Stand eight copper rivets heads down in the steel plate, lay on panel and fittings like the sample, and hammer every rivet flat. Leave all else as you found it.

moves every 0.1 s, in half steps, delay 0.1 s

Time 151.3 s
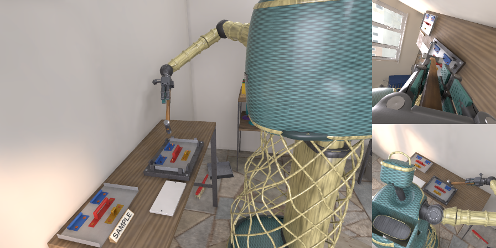C524 R462602569498551414501586551025e564516654

R513538501477500501500
R510532501482498500500
R506516500
R503504497493500499500
hold
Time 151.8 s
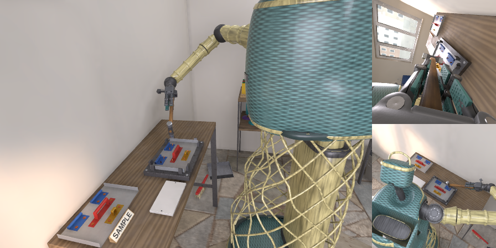C524 R465612571498537407500593537025e560521653

hold
R501492501476500500500
R500488503460500500500
R501494508453500499500
R501500508457500500500
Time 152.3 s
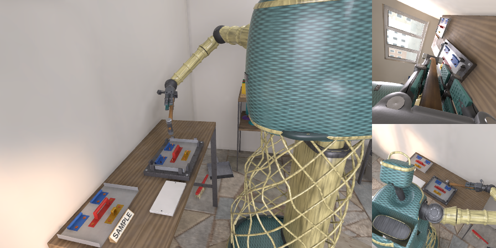C524 R465611571498523403501597523025e558523653

R502502507462500501500
R502498504469500502500
R501492501479500500500
R500508500496500499500
R502628510540500498500e468518488
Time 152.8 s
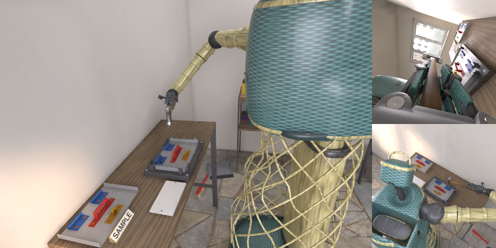C524 R465612573498496400500600496025e551530650

R504730520574500498500e435522474
R504642511538500499500e451518480
R504498493493500499500e500508500
R503418484482500500500
R503388484476500500500
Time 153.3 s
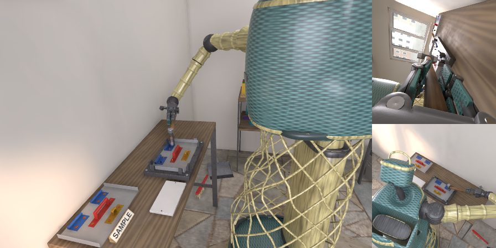C524 R465637575498517402501599517028e543534647

R501380490470500500500
R500392494466500502500
R500428497475500502500
R499488501493500499500
R502630513540500498500
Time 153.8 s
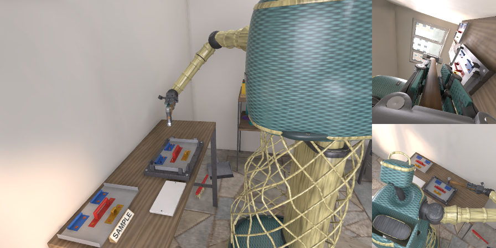C524 R465611573498496400500600496025e551530651

R503736521569500497500
R502644510537500498500e455524482
R504500490494500498500
R505418483483500501500
R503388484476500503500
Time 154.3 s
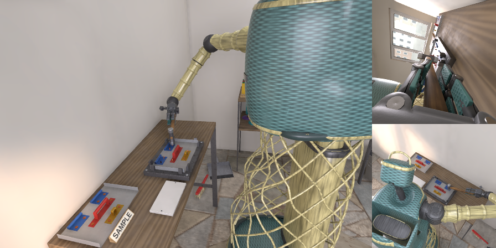C524 R465637575498516401501599516027e543535647

R499378489469500502500
R498392493466500499500
R500428497473500500500
R500490503492500501500
R502632513538500499500
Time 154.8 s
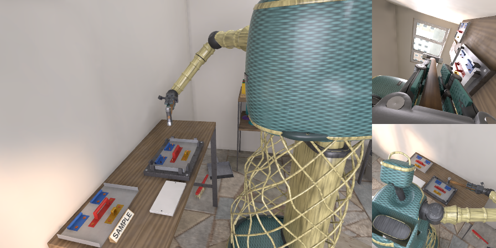C524 R465611573498495400500600495025e551530650

R503736521574500498500e433522473
R502644510541500499500e459518483
R505496491493500496500e504508501
R505418483480502498500
R503388484475500502500
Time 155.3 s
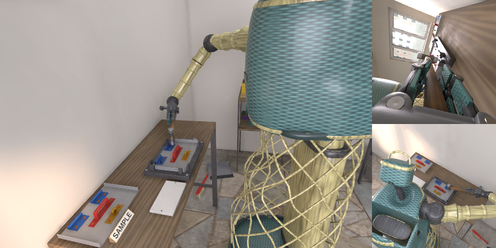C524 R465637575498517401501599517027e543535647

R498378490469500502500
R498394496466500502500
R500428497473500500500
R501490501493500499500
R501630511538500499500
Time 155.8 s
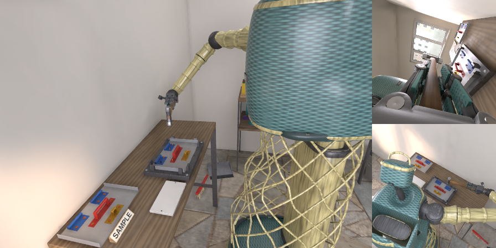C524 R465611573498495400500600495025e551531651

R503734521571500498500
R502646510540500498500
R504502493494500498500
R505464488496500499500
R504480493
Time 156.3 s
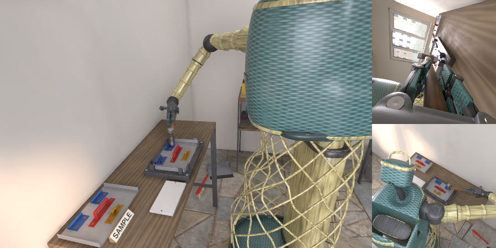C524 R465637575498517401501599517028e542534647

R501498499
hold
R500496500503500500500
R501456499489500501500
R500410497472500502500e536494513
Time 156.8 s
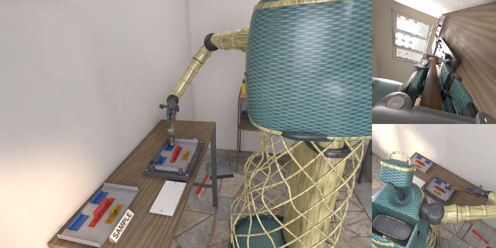C524 R465634574498517401501599517025e543533648

R498380496455500503500
R501392499455500500500
R500428497470500500500
R500488500493500499500
R502624507538500499500
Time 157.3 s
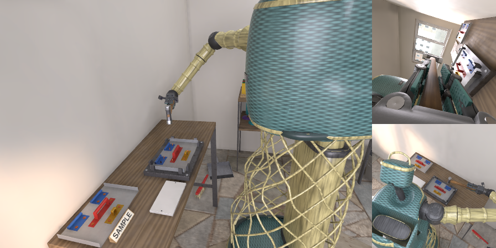C524 R465611574498492400500600492025e551531650

R504734517572500497500
R503652508542500497500
R504504493493500499500
R505422486480500501500
R502390486475500502500
